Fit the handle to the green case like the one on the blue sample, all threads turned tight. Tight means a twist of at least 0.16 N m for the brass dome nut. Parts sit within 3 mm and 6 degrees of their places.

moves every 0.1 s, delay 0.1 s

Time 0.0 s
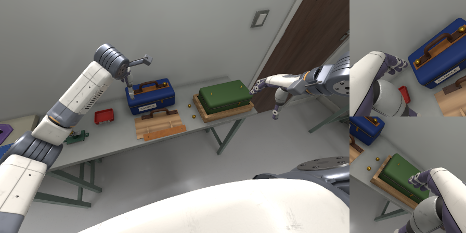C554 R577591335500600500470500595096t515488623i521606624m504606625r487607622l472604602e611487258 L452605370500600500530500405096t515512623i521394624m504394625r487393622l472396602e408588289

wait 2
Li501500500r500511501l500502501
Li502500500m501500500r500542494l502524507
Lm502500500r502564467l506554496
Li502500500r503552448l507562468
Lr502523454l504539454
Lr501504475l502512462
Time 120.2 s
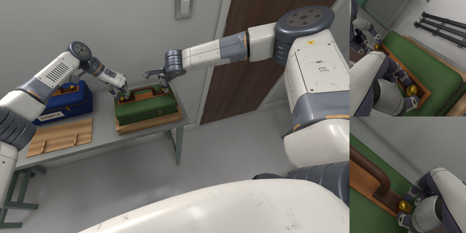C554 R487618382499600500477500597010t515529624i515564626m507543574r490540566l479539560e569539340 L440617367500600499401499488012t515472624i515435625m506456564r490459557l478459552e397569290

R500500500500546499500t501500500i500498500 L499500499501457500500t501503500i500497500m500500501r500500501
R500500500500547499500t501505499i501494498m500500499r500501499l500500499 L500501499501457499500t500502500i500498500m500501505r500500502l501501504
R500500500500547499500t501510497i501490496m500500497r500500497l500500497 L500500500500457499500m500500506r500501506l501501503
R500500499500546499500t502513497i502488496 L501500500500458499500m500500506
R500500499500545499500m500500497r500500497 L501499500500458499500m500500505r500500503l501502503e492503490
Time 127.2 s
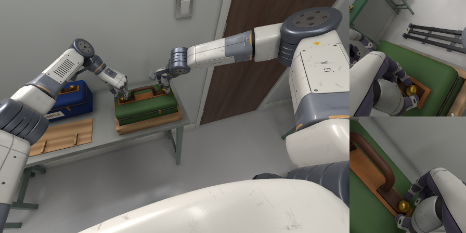C554 R487617382500600500443500582017t515525624i515569625m507543574r491540566l479539559e576539338 L440617367501600500403501522009t515470625i516437625m506456565r490459558l478459553e408567297

R500501500500516500500i500495500 L500501500500486500500t500501500i500499500r500501500l500500501e482503489
R499501499500528500500t500503500i500495500 L499501500500474500500t500503500i500497500r500501500l500501501
R499500499500539500500t499503500i500495500e472499506 L499501500500463500500t500504500i500495500
R499500499500546500500 L499500500501458500500
R499499500500547499500t500499500i500498499 L499499499501457500500t500503500m500500502r500500503l501501502
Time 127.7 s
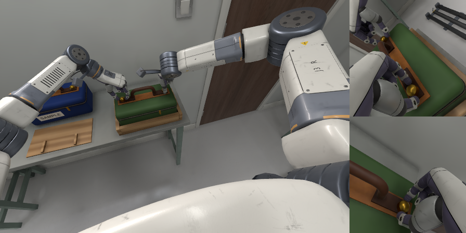C554 R487618382499600500495500600009t515529624i515563626m507543574r491540566l479539559e566539341 L440618367499600500404499472015t515474625i516433625m506456565r490459558l478460553e393571286

R500500500500547499500t501503499i501495498m500500499r499501499l500500499 L500499499500457499500i500498500m500500506r500500504l501502503
R501500500500547499500t501506499i501492498m500500497r500500497l500500497 L501500500500457499500m500501507l501502503
R500500499500546500500i501493498l501500497 L501500500500457500500m500502505r500500502l501501503e484491486
R500500499500545500500t501504499i500496499m500500497r500500497 L501500500501458500500m500501504r500500502
R500500499500545499500i500497499m500500497r500500497l501501498 L501499500501458499500m500500502r500500502
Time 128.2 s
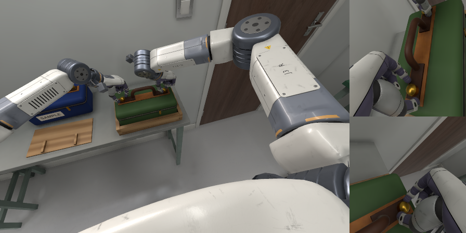C554 R487618382499600501572500570009t515529624i515563625m507544572r490540563l479539557e545544342 L440618367499600500452500413017t515476625i516431625m507457572r490460562l479462557e383569277

R500500499500546499500m500500497 L500499500500457499500m500499502r500500502l500500501
R500500500500546500500m500500497r500501498l500501498 L500500500500457500500r500500502
R500500500500545500500 L500500501500457500500i499500500r500500502l500499501
R500500499500537500500 L500499501500464500500r500500502
R500500499500525500500t500502499 L500499500500476500500t500496500i499502500l500499501
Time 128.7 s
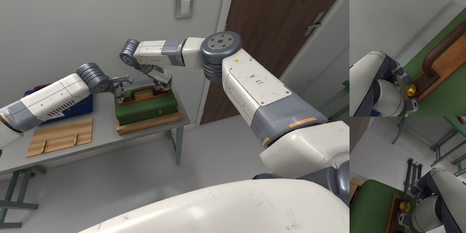C554 R487618382500600500600500497009t515529624i515563625m507544568r490541561l479540554e528552338 L440617367501600501523500403017t515476625i515430625m507457574r490460565l479461559e388571281

R500500500500508500500t500501500i500499500 L500500500500492501500t500494500i500504500e504497505
R500500500500491500500t500499500i500501500 L500501500500508501500i500504500
R500499500500473500500t500497500i500503500 L499500500499524500500t500495500i500505500
R500500500500461500500t500496500i500504500 L499500499499536500500t500500499i500504500
R500500500500455500500t500497500 L499499500500542500500t500499499i500501500
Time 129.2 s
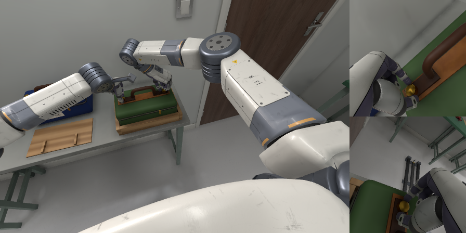C554 R487618382500600500598500522013t515527624i515566625m507544568r490541561l479540554e533550340 L440618367500600500501500400009t515470625i515435625m507457574r490460566l478461559e386570279

R500500500500454500500i500503500m500500502r500500502l500500502 L500499500500543499500t500495499i501504499m500500499r500500499l500500499
R501499501500454500500m500500504l500499504 L500499501500543499500t500492498i501506498m500500497r500500497l501500497
R501500500500455500500t500499500m499500505r499500503 L500499501501542499500
R500500500500455501500i500501500m499499503l500499503 L500500500501542500500i501507498m500500497r500500497
R500500500500455501500m500500502r500500502 L500500500500542500500m500500497r500500497l500500498
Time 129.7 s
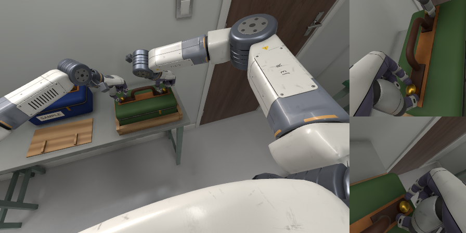C554 R487618382500600500549500587017t515525624i515569625m506543572r490541563l479539558e552542342 L440617367500600500431500428008t516469624i515436625m507456571r490460563l479461557e385569279

R500500501500454500500m500500502r500500502 L500500501500543500500t500494499i501506499m500500497l500500498
R501501500500454500500 L500500501500543500500m500500497r500500497l500499498
R501500500499454500500 L501500500500544500500m500500497l500499498
R501500501499454500500r500500501e534495493 L501500500500544500500m500500497r500499498e538489531
R500500502500462501500 L501500500500536500500m500499498r500499498l500499498
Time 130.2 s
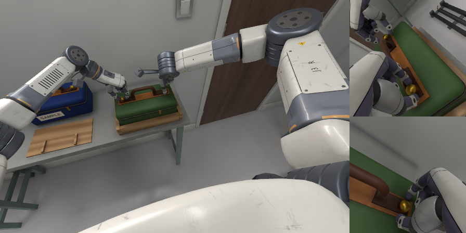C554 R487618382501600500466501594017t515525624i515570625m506543574r490541565l478539559e571539340 L440617367500600500400500498008t516469624i515436625m507456566r490460559l479460554e400569292

R500499501500473501500 L500499500500526500500
R500499501500485501500 L500500499500515500500t499497499i500502499r499500500l500499500
Lt500501500i500499500m500501501r500501501l500501501
L500500500t500502500i500497500l500501501
Lt500504500i500495500
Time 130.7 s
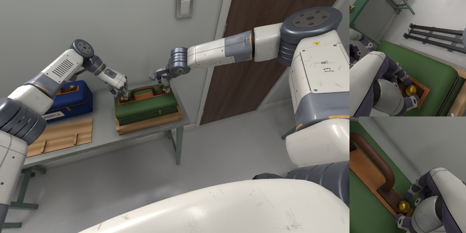C554 R487617382500600500443500582017t515525624i515570625m506543574r490540566l478539559e576539338 L440617367501600500403501522011t516471625i515435625m507456566r490460559l478460553e408566297

L500500500t500506500i500494500m500500502r500500502l500500502
Li500497500m500500505r500499503
Lt500502500m499500506r500500504
Lt499500500m499500506r500500504l500500502
L500497500m500500502r500501503
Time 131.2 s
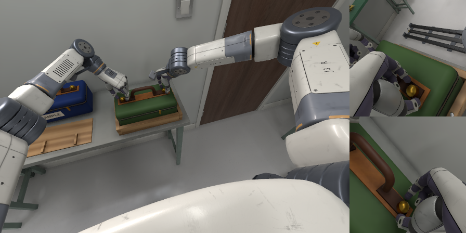C554 R487617382499600500443500582017t515525624i515570625m506543574r490540566l478539559e576539338 L440617367501600500403501522018t516476625i515430625m506457572r490460563l478460555e408566297

L500492500m500500502r500500502
L500492500r500500502l501500502
Ll501501503
Ll500500502
Ll500500501
Rt500501501i500498500 Ll500500501
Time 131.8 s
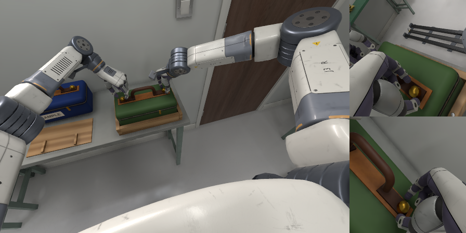C554 R487617382499600500443500582017t515525624i515570625m506543574r490540566l478539559e576539338 L440615367501600500402501522018t515476625i516430625m506457574r490460566l478460559e407565297

R500500500500505500500t500504501i500495500 L500500500
R500500500500513500500
R500500499500526500500t500506500i500495500
R500500500500538500500t500503500
R499501500500544500500t500505499i500495499m500500499r500500499e465501507
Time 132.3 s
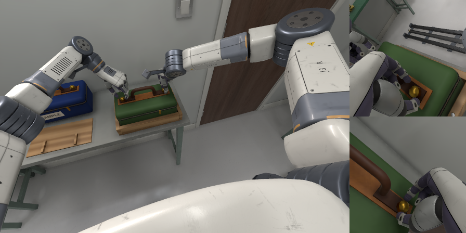C554 R487617382499600500475500597010t515529625i516565626m506543574r490540566l478539559e570540340 L440615367501600500403501522018t515476625i516430625m506457574r490460566l478461560e407565297

R499501500500547499500t501508498i501493498m500500497r500500497l501500497
R500500500500547499500
R500500500500548499500t502508498i501493498m500500497r500500497
R500500500500548499500m500500497r500500497l500500498
R500500500500547499500m500500497l500500498
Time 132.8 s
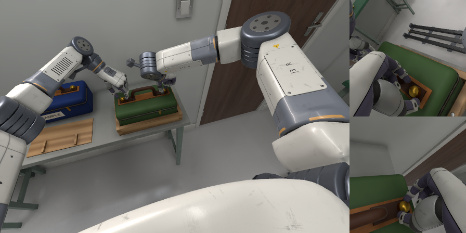C554 R487618382500600500557500582008t515530625i516563625m506543570r490540562l479539556e550543342 L440615367501600500403501522018t515476625i516430625m506457574r490460566l478461560e407566297

R500500500500547500500m500500497r500500497l500501498
R500499500500547500500
R500500500500547500500m500500497r500501498l500501498
R500500500500546500500
R500499499500538500500
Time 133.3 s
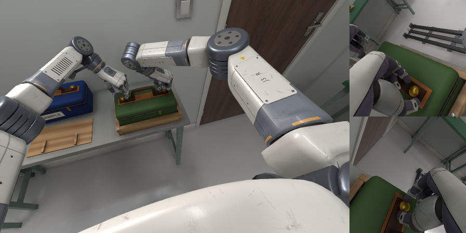C554 R487618382500600500599500511008t515531624i516563625m506543566r490541559l478540553e531551339 L440615367501600500403501522018t515476625i516430625m506457574r490460566l478461560e407566297

R500500500500527499500i500494498m500501499r500501499l500501499
R500500500500509500500t500503499i500497499
R500499500500492500500t499500500i500501500m500500501r500500501l500500501
R500499500500475500500t499497500i500502500r500499501l500499501
R500500500500462500500t500495500i501504500
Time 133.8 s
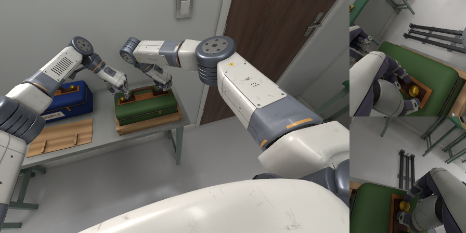C554 R487618382500600500600500505010t515530625i515565625m506544566r490541559l478541553e529552339 L440615367501600500403501522018t515476625i516430625m506457574r490460566l478461560e407566297

R501500500500456500500t500494500i500505500m500500502r500500502l501499502
R501500500500454500500i500505500m500501504r500499503l501498503
R500500500500454500500i499502500m500500506r500498503l501498503
R500500500500453500500m500500506r500499503l501499503
R500500500500453500500l500500502
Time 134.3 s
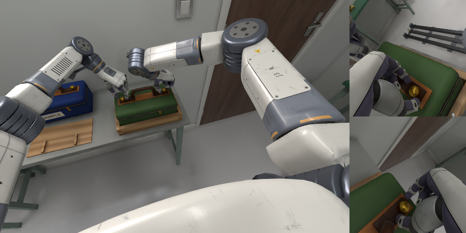C554 R487618382500600500563500578018t515524624i515570625m507543572r490539563l479538557e547544342 L440615367501600500402501522018t515476625i516430625m506457574r490460566l478461560e407566297

R500500500500454500500r500500502
R500500500499454500500r500500502l500500501
R501500500499454500500l500500501
R501500500500453501500l500500501
R500500500500455501500r500501501l500501501
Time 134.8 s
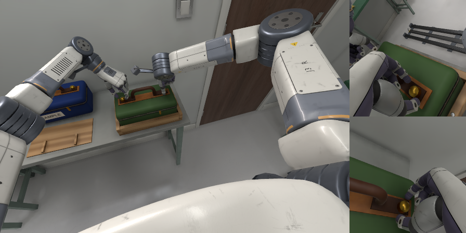C554 R487618382500600500482500598018t515524625i515570625m507544574r490540565l479538559e568540340 L440615367501600500402501522018t515476625i516430625m506457574r490460566l478461560e407566297

R500500501500463501500
R500499501500473501500e514496496
R500498501500485501500
R500497501
R500496501
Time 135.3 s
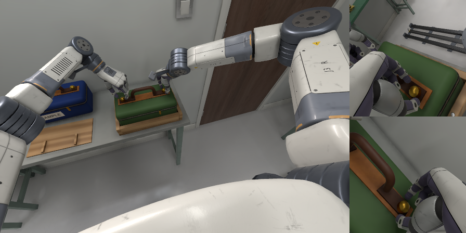C554 R487617382499600500443499582018t515524625i515570625m507544574r490540566l479539559e576538338 L440615367501600500402501522018t515476625i516430625m506457574r490460566l478461560e407566297

R500496501
hold
R500499500
hold
hold
L500492500
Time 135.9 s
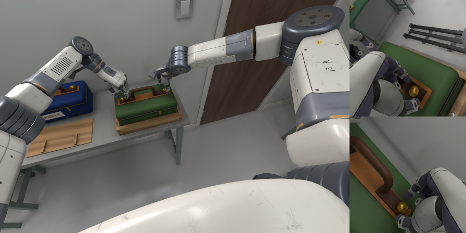C554 R487616382499600500443499582018t515524625i515570625m507544574r490540566l479539559e576538338 L440615367501600500402501522018t515476625i516430625m506457574r490460566l478461560e407565297

L500484500
L500479500
L500481500
L500488500
hold
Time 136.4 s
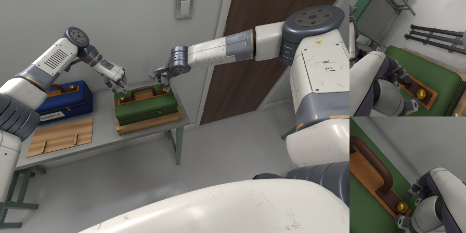C554 R487616382499600500443499582018t515524625i515570625m507544574r490540566l479539559e576538338 L440607367501600500403501522018t515476625i516430625m506457574r490460566l478461560e406562297

hold
hold
Lt500501500i499498501
L500500500t500509501i499489502
Lt500521501i499477501
Lt500530499i500472498
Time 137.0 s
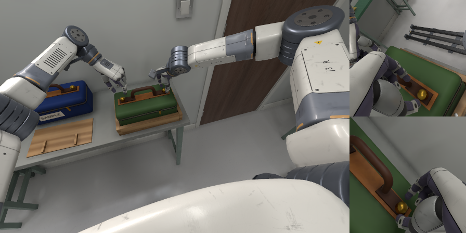C554 R487616382499600500443499582018t515524625i515570625m507544574r490540566l479539559e576538338 L440607367501600500403501522032t515485626i515419627m506457574r490460566l478461560e406562297

Lt500528497i500476496
Li501486497
hold
hold
hold
hold
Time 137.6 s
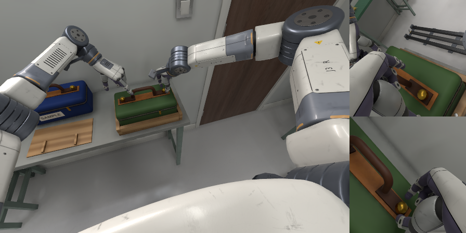C554 R487616382499600500443499582018t515524625i515570625m507544574r490540566l479539559e576538338 L440607367501600500403501522072t515512623i515395624m506457574r490460566l478461560e406562297

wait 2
Ri500501500
Rt500495501i499505501
Rt500484502i499515502
Rt501476501i500526501
Rt501471498i500525499
Rt500478497i501518497
Rt500487497i501511497
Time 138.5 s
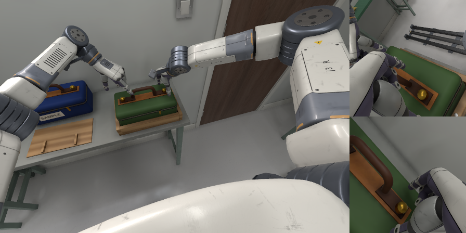C554 R487616382499600500443499582064t515493625i515600626m507544574r490540566l479539559e576538338 L440607367501600500403501522072t515512623i515395624m506457574r490460566l478461560e406562297

hold
hold
hold
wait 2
R500500500500499499500t500502501i500499501 Lt500498501i500503501
R500500500500497499500t500515501i500488502 Lt500484501i499516500
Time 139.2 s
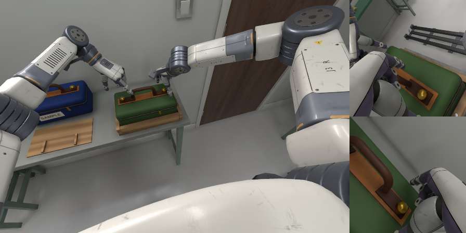C554 R487616382500600500443500582071t515488623i515605624m507544574r490540566l479539559e576538338 L440607367501600500403501522071t515512623i515395624m506457574r490460566l478461560e406562297

R500500500500494500500t500516500 Lt500483499i499516499
R500500500500488500500t500512500i499485496 Li500513495
R500500500500484500500i500488491 Lt500492493i501513483
R500500500500486501500i500487483 Lt501490487i501512485
R501500501500491501500t500499497i501489486 Lt501490486i501510489
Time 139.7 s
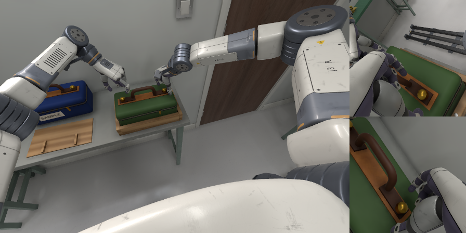C554 R487616382500600500427499569044t515504625i515582616m507544574r490540566l479539559e577538338 L440607367501600500403501522036t515491618i516422611m506457574r490460566l478461560e406562297

Rt500505494i501490491 Lt502488489i501503497
Rt501511486i501497497 Lt500495494i500505499
Rt501511484i501495500 Lt500498498i501504500
Rt501509487 Lt499500499i500501499
R500500500500499500500t500508494 Lt500497499i500502499m500500499r500500498l501500499
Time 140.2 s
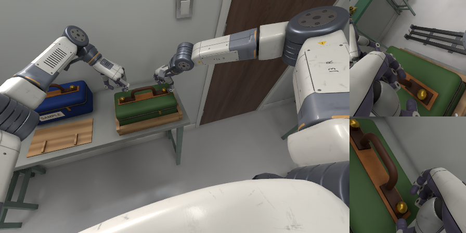C554 R487616382499600500425499566027t516516608i517572608m507544574r490540566l479539559e578538338 L440607367501600500403501522024t516482606i517428608m506457574r490460566l478461560e406562297

Rt499501500i500497499r500500499 Lt501496500i500501500m500500501r499500500l501500500
Rt500502500i499500500r499500500 Lt500499500i500502500m500499500l500500499
Rt500500499i500499499 Lt500498500i500504499m500500497r500499498l500500498
Rt501504499i500501500 Lt500499500i500500501m500500501r500500501l500501500
Rt500502499i500499500 Lt500498500i500501500m500500501r501500500
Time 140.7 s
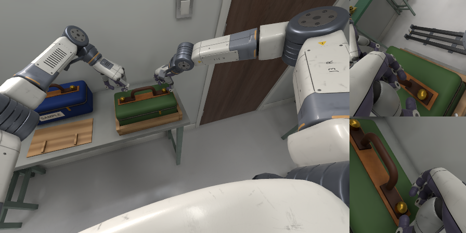C554 R487616382499600500424499566021t516521606i517570607m507544574r490540566l478539559e578538338 L440607367501600500403501522019t516478606i517430607m506457573r490460565l479461559e406562297

Rt501502500i500501501 Li500498501r500500501l500500501
Ri500501500
Ri500501500 Lt501501500
hold
R500501500
R500506500499500499500
R500512501
R500513502500500499500
